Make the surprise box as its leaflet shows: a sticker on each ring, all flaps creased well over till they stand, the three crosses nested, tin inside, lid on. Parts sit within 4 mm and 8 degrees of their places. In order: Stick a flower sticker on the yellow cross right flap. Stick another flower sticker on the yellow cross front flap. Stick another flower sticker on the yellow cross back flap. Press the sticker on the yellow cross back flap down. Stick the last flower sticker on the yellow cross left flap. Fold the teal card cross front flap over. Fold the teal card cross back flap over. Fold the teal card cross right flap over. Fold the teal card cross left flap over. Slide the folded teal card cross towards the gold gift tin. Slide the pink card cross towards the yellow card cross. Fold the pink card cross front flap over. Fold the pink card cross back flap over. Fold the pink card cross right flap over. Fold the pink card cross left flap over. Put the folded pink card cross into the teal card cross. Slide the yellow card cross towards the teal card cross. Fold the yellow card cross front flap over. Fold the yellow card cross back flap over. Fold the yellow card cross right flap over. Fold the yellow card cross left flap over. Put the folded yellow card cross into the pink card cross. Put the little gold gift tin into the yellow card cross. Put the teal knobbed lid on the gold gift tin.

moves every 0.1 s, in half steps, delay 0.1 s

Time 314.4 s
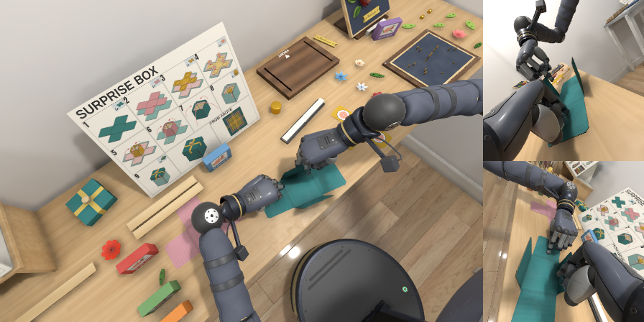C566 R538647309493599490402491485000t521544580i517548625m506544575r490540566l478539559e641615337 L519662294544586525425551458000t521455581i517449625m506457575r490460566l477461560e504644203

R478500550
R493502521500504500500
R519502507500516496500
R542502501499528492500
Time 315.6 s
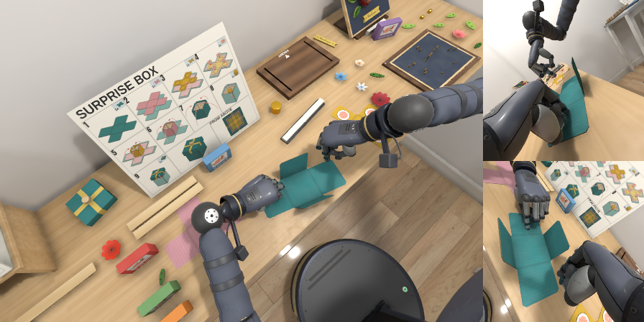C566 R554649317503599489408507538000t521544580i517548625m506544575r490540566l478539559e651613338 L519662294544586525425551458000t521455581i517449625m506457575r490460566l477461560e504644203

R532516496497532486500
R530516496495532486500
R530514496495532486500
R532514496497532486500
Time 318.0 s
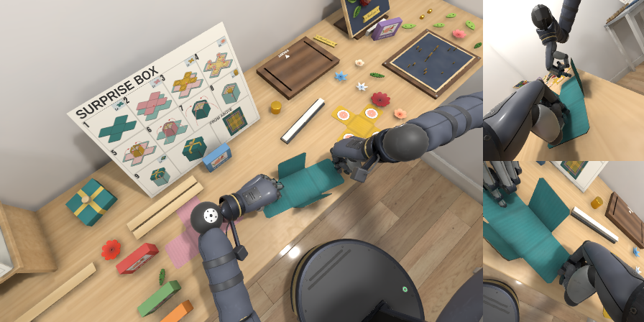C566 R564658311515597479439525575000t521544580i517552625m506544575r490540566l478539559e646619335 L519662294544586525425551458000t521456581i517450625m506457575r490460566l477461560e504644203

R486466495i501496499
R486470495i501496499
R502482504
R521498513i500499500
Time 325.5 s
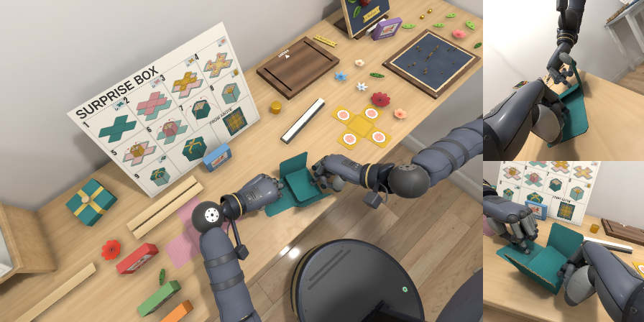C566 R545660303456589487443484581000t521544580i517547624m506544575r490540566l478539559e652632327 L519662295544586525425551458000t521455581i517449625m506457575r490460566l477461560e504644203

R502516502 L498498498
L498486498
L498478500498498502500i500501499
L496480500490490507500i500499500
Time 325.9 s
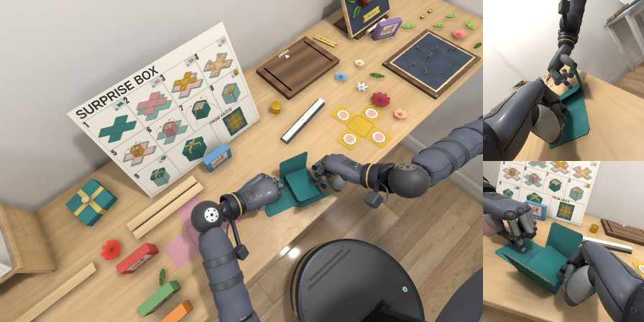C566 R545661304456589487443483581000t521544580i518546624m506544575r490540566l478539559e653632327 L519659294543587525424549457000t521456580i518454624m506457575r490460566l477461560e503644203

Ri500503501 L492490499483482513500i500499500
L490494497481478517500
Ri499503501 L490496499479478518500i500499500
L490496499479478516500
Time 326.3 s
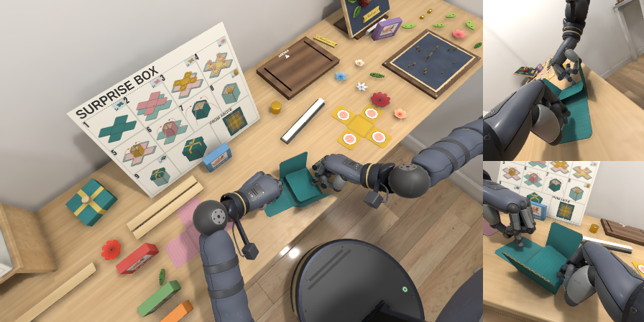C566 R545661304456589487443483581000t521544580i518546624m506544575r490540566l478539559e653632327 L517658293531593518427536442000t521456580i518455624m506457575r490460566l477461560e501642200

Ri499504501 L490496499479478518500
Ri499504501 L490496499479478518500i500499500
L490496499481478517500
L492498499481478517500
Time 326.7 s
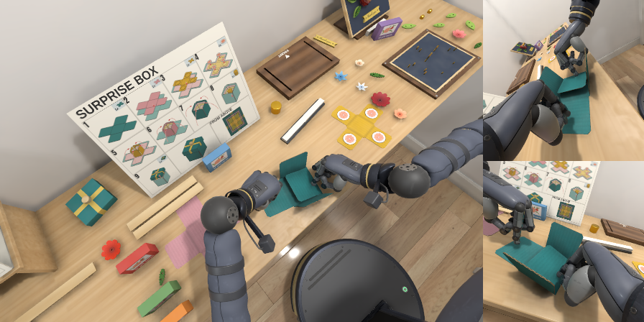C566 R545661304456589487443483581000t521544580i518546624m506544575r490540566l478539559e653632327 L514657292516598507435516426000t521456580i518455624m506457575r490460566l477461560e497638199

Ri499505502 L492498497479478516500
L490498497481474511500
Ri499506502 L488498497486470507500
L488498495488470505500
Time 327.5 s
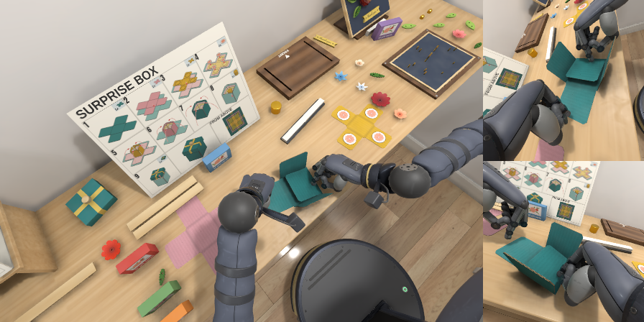C566 R545660304456589487443483581000t521544580i517547624m506544575r490540566l478539559e653632327 L509656289504599486475488404000t521456580i518455624m506457575r490460566l477461560e494635200

L487498493488468505500
L485498493488468505500
Ri498506502 L488498495490468505500
L488498495488468505500
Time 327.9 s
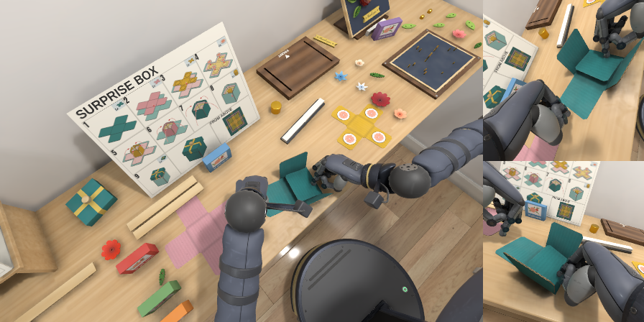C566 R545660304456589487443483581000t521544580i517547624m506544575r490540566l478539559e653632327 L506655287505598479500479402000t521456580i518455624m506457575r490460566l477461560e494634201

L487502493488470505500
L490518497494482504500
L494532498
L498534500498500500500
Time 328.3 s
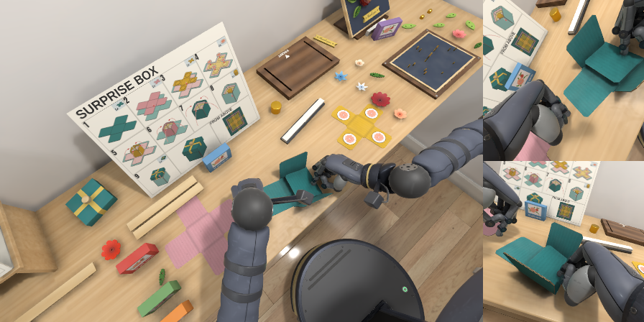C566 R545660304456589487443483581000t521544580i517547624m506544575r490540566l478539559e653632327 L504657285506597475515475404000t521456580i518455624m506457575r490460566l477461560e494634202

L500528502
L504514504
L506506506
L508502505i499500500
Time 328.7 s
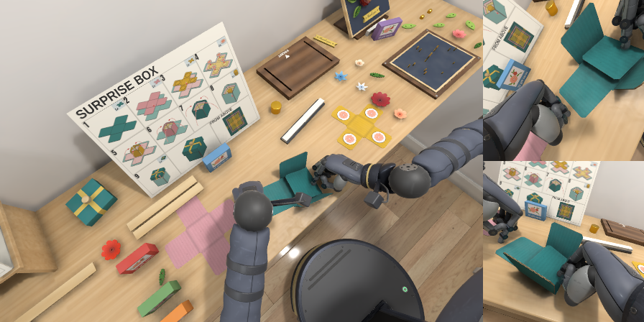C566 R545660304456589487443483581000t521544580i517547624m506544575r490540566l478539559e653632327 L505661286506597475515474405000t521456580i518455623m506457575r490460566l477461560e495636201

L511502507
L515502509i499498501
L515502509i499497501
L513502507i499495502
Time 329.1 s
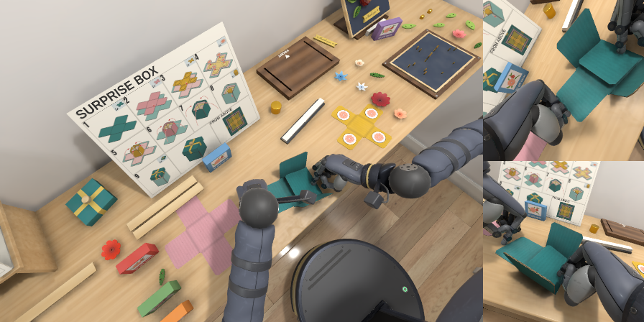C566 R545660304456589487443483581000t521544580i517547624m506544575r490540566l478539559e653632327 L507661287505597474515474405000t521456581i518456623m506457575r490460566l477461560e496637202

L513500507i499494502
L515496507
L515490507i499494502
L513486507i499495502
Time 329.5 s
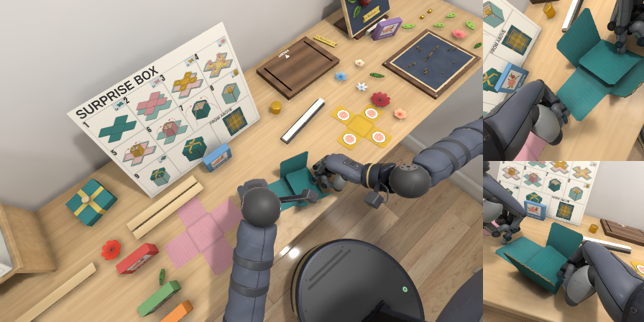C566 R546660304456589488444483581000t521544580i517547624m506544575r490540566l478539559e653631327 L508661287505596474516474405000t521456581i517453624m506457575r490460566l477461560e496637203

L513482509
L517474511
L521468513i499495502
L527466512i499494502
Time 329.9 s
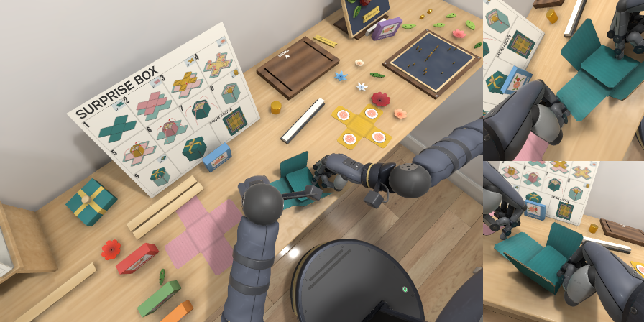C566 R546660304456589488444483581000t521544580i517547624m506544575r490540566l478539559e653631327 L509655288505597474516474405000t521456581i517454624m506457575r490460566l477461560e495635206

L527472512i499493502
L510486505i499494502
Ri499506501 L488504495i498492502
L471530490i499492502
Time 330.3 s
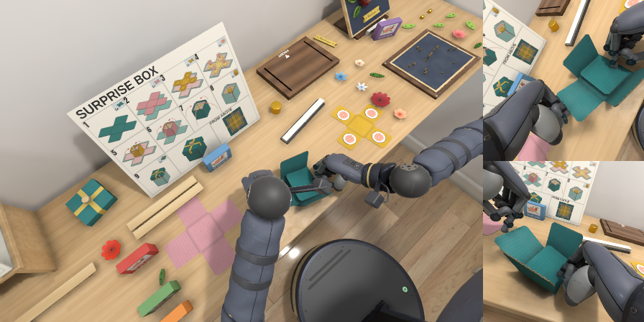C566 R546660304456589488444483581000t521544580i517547624m506544575r490540566l478539559e653631327 L511650288505597474515474405000t521456581i517452624m506457575r490460566l477461560e495634209

Ri498507502 L467550486i499497501
Ri499503501 L479546491i500501500
Ri499502501 L494532498
Ri500501500 L498518502i500503499
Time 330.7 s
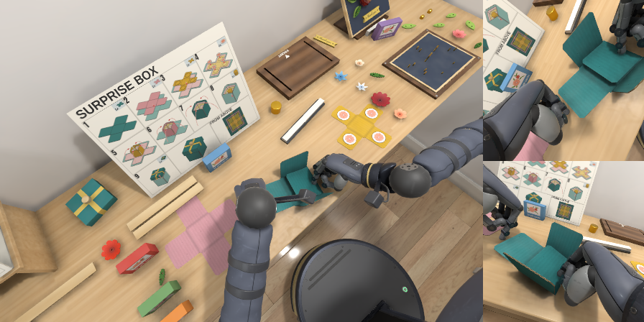C566 R546660304456589488444483581000t521544580i517548624m506544575r490540566l478539559e653631327 L506659286506597474515474405000t521456581i517450625m506457575r490460566l477461560e495635203

Ri500499500
Ri500499500 Li500501500
Ri500498500
R500514496498500498500i499500500
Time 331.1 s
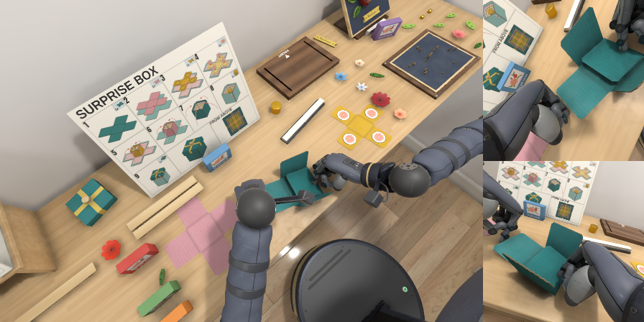C566 R546660304456589488444483581000t521544580i518546623m506544575r490540566l478539559e653631327 L506660286506597474515474405000t521456581i517452625m506457575r490460566l477461560e495636202

R504506498i500498499 L498504502504500498500
R508498501i501497498 L498506502
R512494505i500497499 L500504502502500498500
R515492507
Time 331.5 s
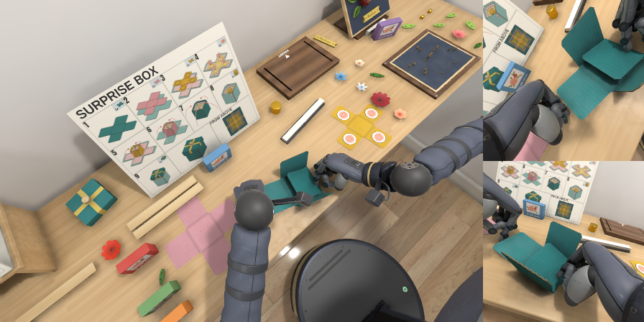C566 R547660305457589487444484581000t521544580i518544622m506544575r490540566l478539559e654631327 L506661286507597476515475404000t521456581i517453624m506457575r490460566l477461560e495637201

R514496505 L506500502
R510500505i499503501 L510496503502500498500
R506502504i499504502 L514476505509502491500
Ri499504502 L516454505517504485500
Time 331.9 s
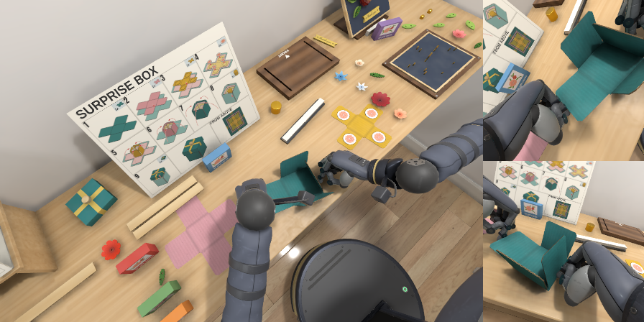C566 R550660306457589487444484581000t521544580i518545623m506544575r490540566l478539559e657630328 L507660287509597478514477404000t521456581i517453624m506457575r490460566l477461560e496637201

L523450506519504489500e506506494
L529456510518506497500
L535464513514508505500
L541470517509508513500i500498501
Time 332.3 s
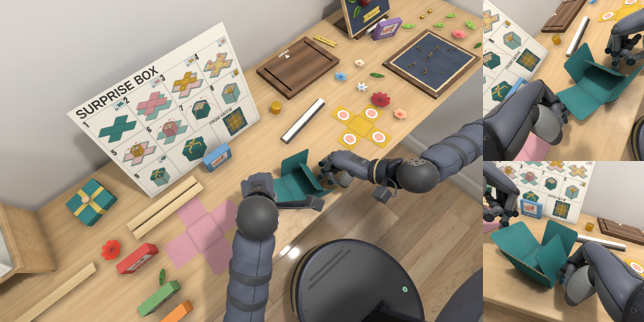C566 R550660306457589487444484581000t521544580i517547624m506544575r490540566l478539559e658629328 L513650290513599491509490401000t521456581i517453624m506457575r490460566l477461560e497638200

L543480517507504514500
Ri500502500 L539490513509500509500
L529502510512496493500
L517514507514492477500
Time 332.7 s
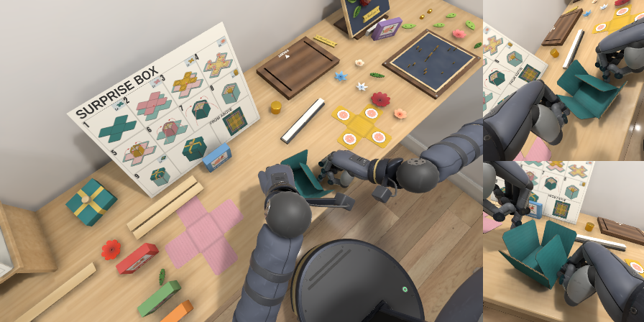C566 R550660306457589487444484581000t521544580i517547624m506544575r490540566l478539559e658629328 L522646293506600498507497400000t521456581i517451625m506457575r490460566l477461560e498638205

L510518503516488471500
L510518501518488471500i499500500
R504504502i499503501 L516512505520490472500
R508508503 L521508507520490474500i500501500
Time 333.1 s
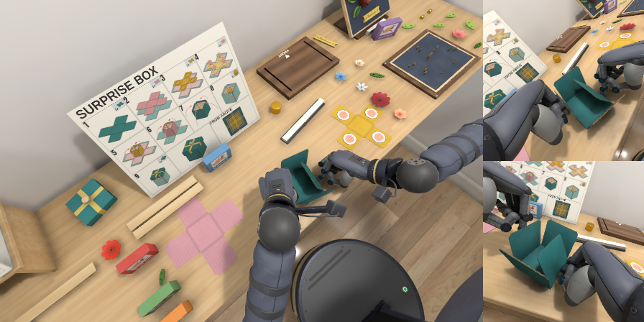C566 R550660306457589487444484581000t521544580i518546624m506544575r490540566l478539559e658629328 L525649295527596512516508402000t521455581i517451625m506457575r490460566l477461560e503644198

R508508503i499503501 L525510508517492481500
R508506503 L527512510511496487500i500501500
R510504503 L529514512505498492500
R510502505 L529520512
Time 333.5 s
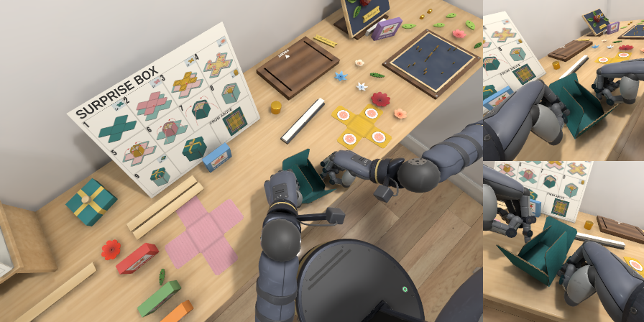C566 R552661307457589487444484581000t521544580i517549625m506544575r490540566l478539559e661629327 L532652298539589524522516404000t521456581i517453624m506457575r490460566l477461560e512650192

R506500504i500499500 L527522510
L521524509
L517526507
L512524505
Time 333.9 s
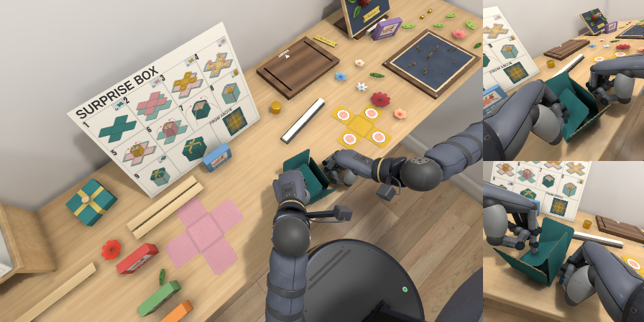C566 R553661307457589487444484581000t521544580i517548625m506544575r490540566l478539559e662629327 L537657300539589523523516404000t521456581i517453624m506457575r490460566l477461560e516653193

Ri500499500 L508514503i500498500
hold
L500500500
Li499497501
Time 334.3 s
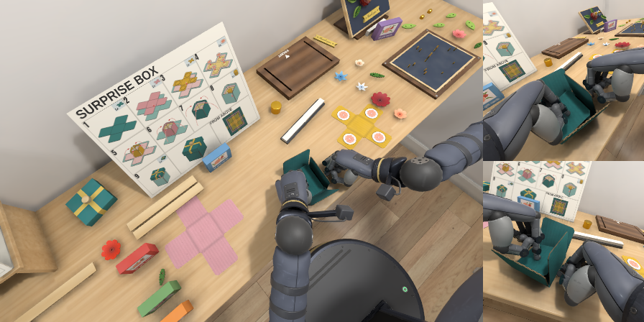C566 R553661307457589487444484581000t521544580i517547624m506544575r490540566l478539559e662629327 L538659300539589524523516404000t521456580i518454624m506457575r490460566l477461560e517653193

Ri500501500
Li499497501
hold
hold
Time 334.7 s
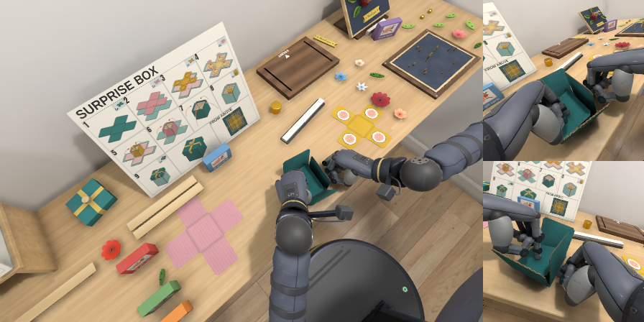C566 R553661307457589487444484581000t521544580i518546624m506544575r490540566l478539559e662629327 L538658300539589524523516404000t521456581i517451625m506457575r490460566l477461560e517653193

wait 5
Li500501500
Ri500502501
hold
hold
Ri499502501
hold
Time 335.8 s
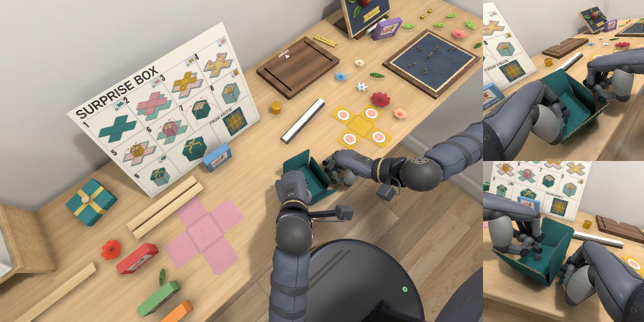C566 R553661307457589487444484581000t521544580i518547624m506544575r490540566l478539559e662629327 L538658300539589524523516404000t521456581i517452625m506457575r490460566l477461560e517653193

hold
Ri500501500
Li500501500
hold
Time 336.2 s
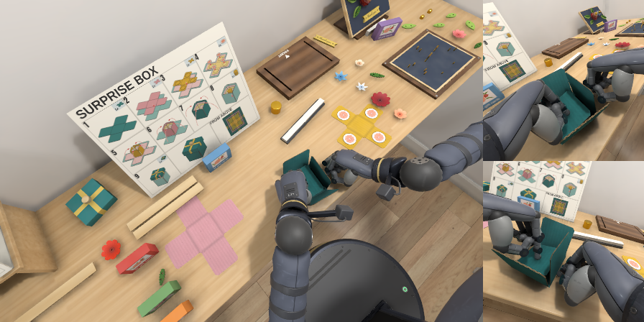C566 R553661307457589487444484581000t521544580i517547624m506544575r490540566l478539559e662629327 L538658300539589524523516404000t521456581i517452625m506457575r490460566l477461560e517653193

Ri500502501
Ri500502501 Li500499500
hold
hold
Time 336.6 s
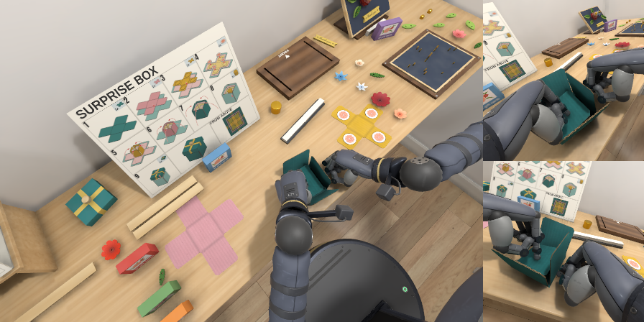C566 R553661307457589487444484581000t521544580i518547624m506544575r490540566l478539559e662629327 L538659300539589524523516404000t521456581i517453624m506457575r490460566l477461560e517653193

hold
hold
Li500498501
hold
hold
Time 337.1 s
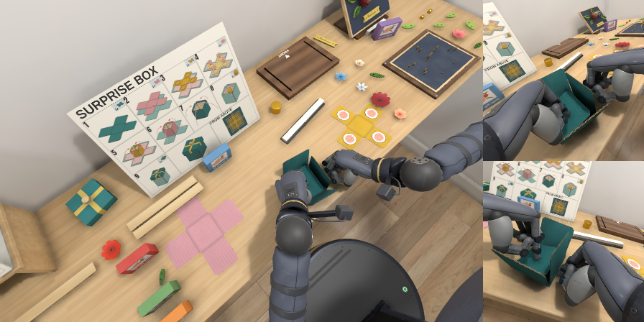C566 R553661307457589487444484581000t521544580i518548625m506544575r490540566l478539559e662629327 L538658300539589524523516404000t521456581i518453624m506457575r490460566l477461560e517653193

Li499499500
Li499499500
hold
L500498500
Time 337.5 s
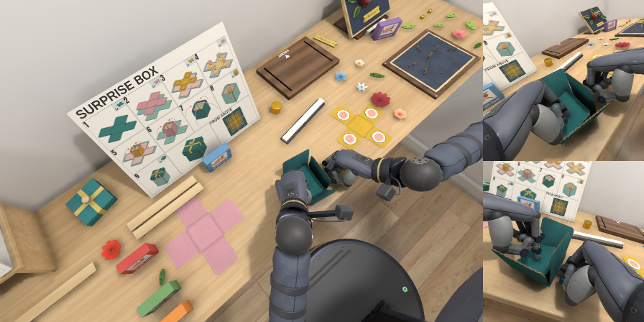C566 R553661307457589487444484581000t521544580i518548625m506544575r490540566l478539559e662629327 L538658300539589524523516404000t521456580i517454624m506457575r490460566l477461560e517653193

L496484498
L490470497
L479464491
R502500500 L469462486498500502500
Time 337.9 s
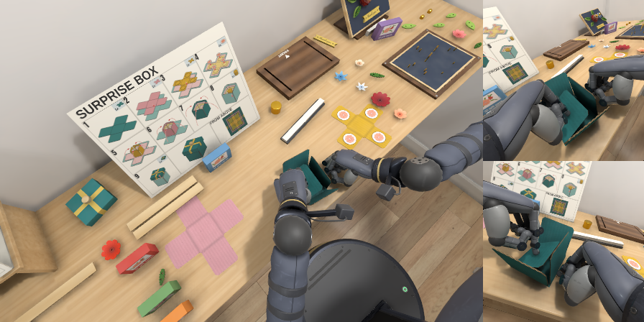C566 R553661307457589487444484581000t521544580i518548625m506544575r490540566l478539559e662629327 L536654300539589524523516404000t521456581i517454624m506457575r490460566l477461560e515653194

R508494503 L459464483493504511500
R517486507 L453466481487506517500
R523468510e521474513 L449462482487508521500
R527456510e521466516 L449462484492508523500
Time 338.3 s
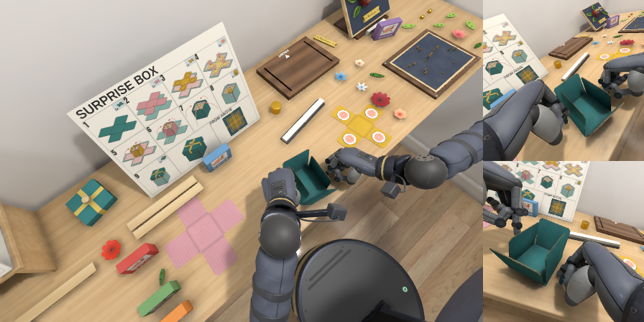C566 R556658309457589487444484581000t521544580i518548625m506544575r490540566l478539559e665626329 L525645295529594516517511402000t521456581i517454624m506457575r490460566l477461560e504645196

R519468509 L467476488495504516500
hold
hold
hold
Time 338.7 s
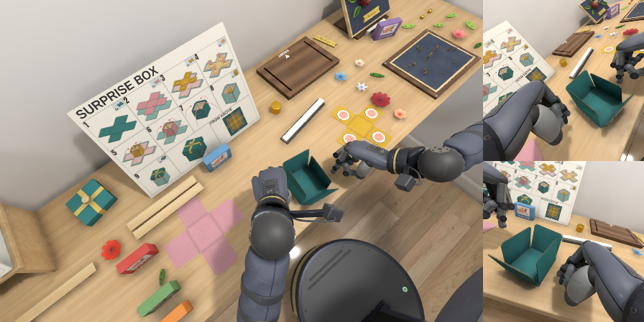C566 R558654310457589487444484581000t521544580i518548625m506544575r490540566l478539559e667622330 L520642293522597513515510402000t521456581i517454624m506457575r490460566l477461560e500642197

hold
R492512499500496500500 L510534499505492490500
R482524499500492500500 L520570499513484479500
R480528497500488500500 L524584496514482477500
R482528497500488500500 L522576496513482479500
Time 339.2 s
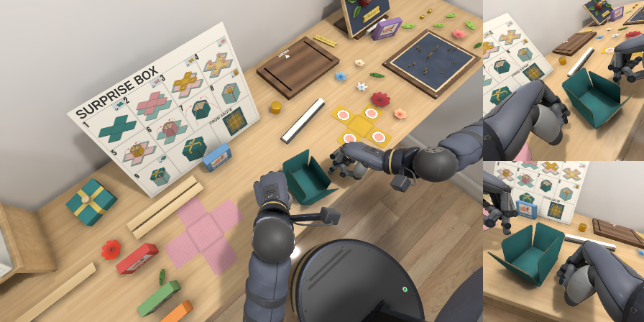C566 R556656310457589486441484579000t521544580i518548625m506544575r490540566l478539559e666623330 L523650294529594519521513403000t521456581i517454624m506457575r490460566l477461560e506646191

R484522497 L518550501507488487500
R486512495 L516522505
R490506495 L510508505
R492502499 L502502506
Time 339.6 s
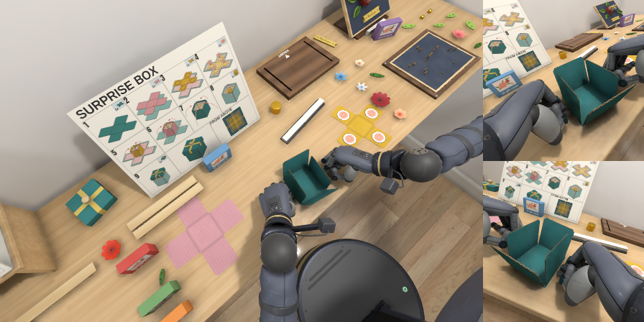C566 R553661309458589483437484576000t521544580i518548625m506544575r490540566l478539559e664625329 L527661294536589527531516406000t521456581i517454624m506457575r490460566l477461560e515652184

R477500514500498500500 L481498515500498500500e501502516
R456500529500494500500 L462498527500496500500i500498501
R447500538500494500500i499501500e461488515 L452502532500494500500
R447500538500494500500e461488515 L452500534500494500500
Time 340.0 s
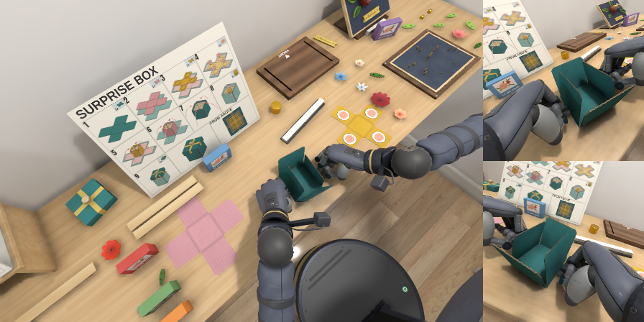C566 R547661312458589483435484575000t521544580i518547624m506544575r490540566l478539559e660625330 L523661297535589527533515407000t521456581i517454624m506457575r490460566l477461560e515652187

R448498536e461490513 L452500532500494500500i499498501
R448498536500496502500e461490511 L452500532502494500500
R448500536500494502500 L452500532502494500500
R448500536500494500500i499503501 L452498532500494500500
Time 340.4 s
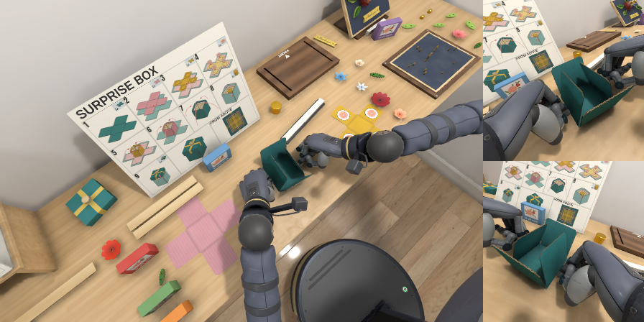C566 R536661320459589481433484572000t521544580i518546624m506544575r490540566l478539559e650623333 L512661305535589529537516408000t521456581i517452624m506457575r490460566l477461560e512650193

R448498536500494500500 L452498532
R454498533i499504501 L456500529500496500500
R476500524502498500500 L469500516
R501496514 L482496499i500498501
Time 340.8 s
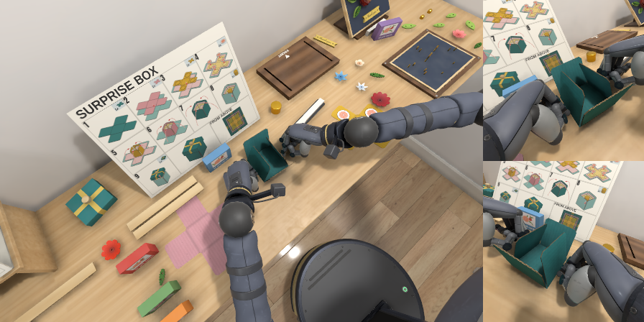C566 R524661328460589479430485569000t521544580i517548624m506544575r490540566l478539559e641620334 L502661312534589530540515410000t521456581i517453624m506457575r490460566l477461560e508648200

R521476514i499502501 L481474485i500499500
R527456516i500502501 L477456482
R519468511i500501500 L483466487
R506490504i500499500 Li500502500
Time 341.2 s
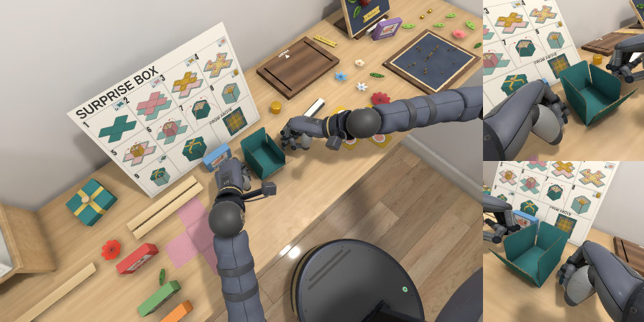C566 R527656331460589480429484569000t521544580i517549625m506544575r490540566l478539559e644617336 L497656310533589531540516410000t521456581i517452624m506457575r490460566l477461560e505645200

R500500502
Li500501500
R500492500 L500492500i500499500
R498456500e497472512 L500456502
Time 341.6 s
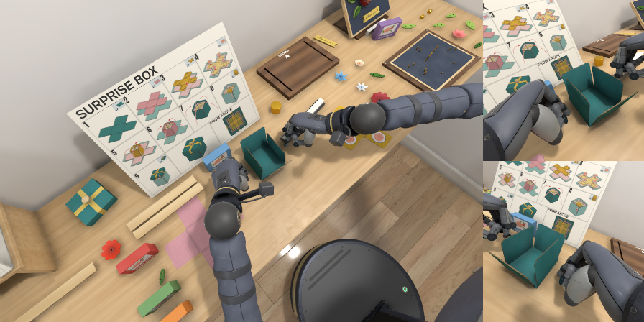C566 R528655332460589480429484569000t521544580i517548624m506544575r490540566l478539559e645616337 L496655309534589530540516410000t521456581i517453624m506457575r490460566l477461560e504645199

R496420500e493452521 L500418504
R494416498502494500500e491454519 L502416506500506504500
R494436498504486498500 L502438506500514506500
R494464500508476497500 L500466506501522508500
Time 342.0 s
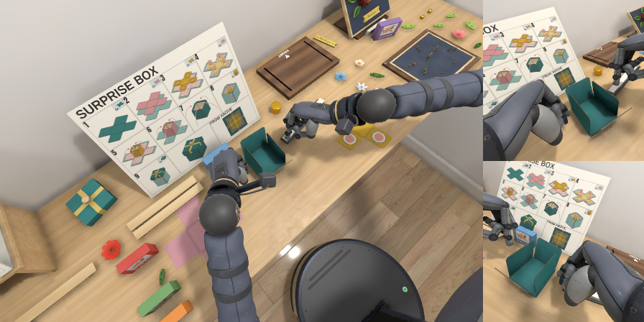C566 R527641332460589480428483568000t521544580i517548624m506544575r490540566l478539559e644608340 L497641310533589530539516409000t521456580i518454624m506457575r490460566l477461560e500641204

R494488500510470495500 L500488504499530510500
R496498500512468495500 L502498504499534512500
R496498500512466497500 L502498504501534512500
R496498500512466497500 L500498504501534512500
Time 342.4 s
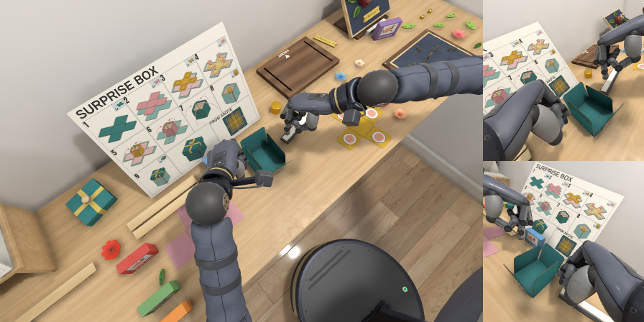C566 R526637332468592479415482550000t521544580i517548624m506544575r490540566l478539559e643602342 L497637311531592523517518403000t521456580i518454624m506457575r490460566l477461560e496636208

R496498500512466495500 L500498504501534514500
R496498500512466495500 L502498506501534514500
R496498500512466497500 L502498504501534512500
R496498498514466497500 L502498504501534512500
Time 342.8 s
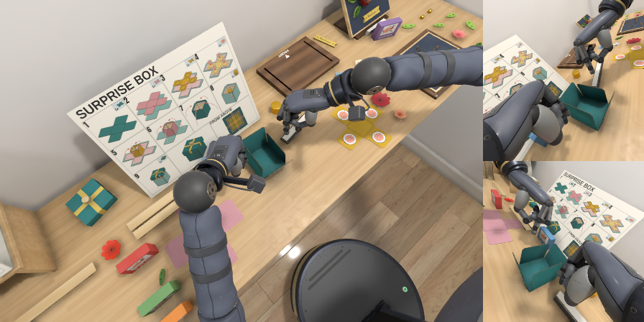C566 R525636332476595480405481524000t521544580i517548624m506544575r490540566l478539559e640598343 L497636312527595516490519402000t521456580i518454624m506457575r490460566l477461560e493631212

R496498498514466495500e476490500 L502498504501534512500
R494498498512466495500 L502498504499534512500
R496500498512466495500 L502500504499532512500
R496500498512466497500 L504500506501532512500
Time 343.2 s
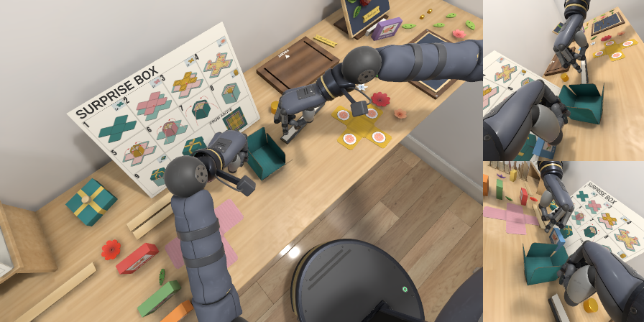C566 R525636332485598484402484494000t521544580i517548624m506544575r490540566l478539559e634597342 L497636312520598509460516410000t521456580i518454624m506457575r490460566l477461560e492626219

R496498500512466497500 L504498504501534514500
R496498498514466495500 L502498502501534514500
R496498498514468495500 L502500504501534512500
R496500496512468497500e470490496 L504500504499534512500
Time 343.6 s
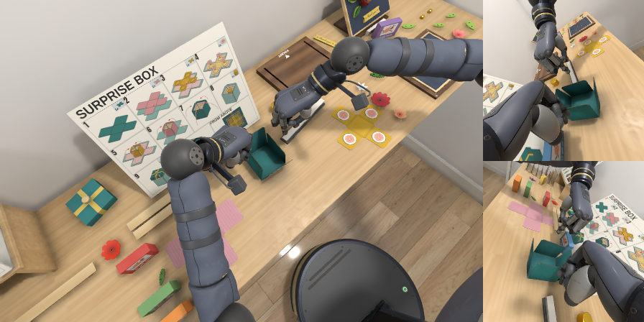C566 R524636332491599490405488470000t521544580i517548624m506544575r490540566l478539559e629597342 L497636313513599505439512422000t521456580i518454624m506457575r490460566l477461560e491622223

R496500496510468497500 L504500504501532512500
R494500498504476506500 L506500506506524502500
R492502497497484514500 L506500506511514491500
R492506495488492523500 L508504505517506481500
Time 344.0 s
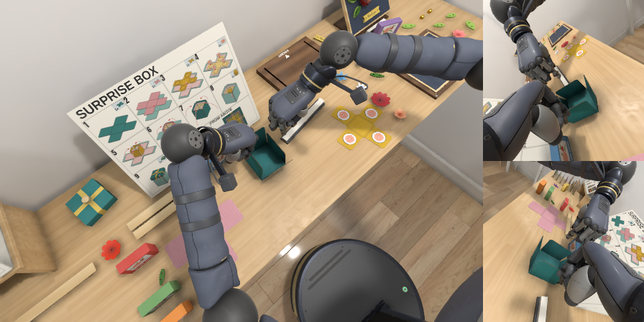C566 R523636331492600494414490449000t521544580i517548624m506544575r490540566l478539559e624596340 L498636314508600505422509438000t521456580i518454624m506457575r490460566l477461560e492619229

R489506493482498529500 L511506507520502474500
R489508493480502530500 L511508507522500470500
R489508493480502530500 L511508507522500470500
R489508491482500531500 L511508507522500470500
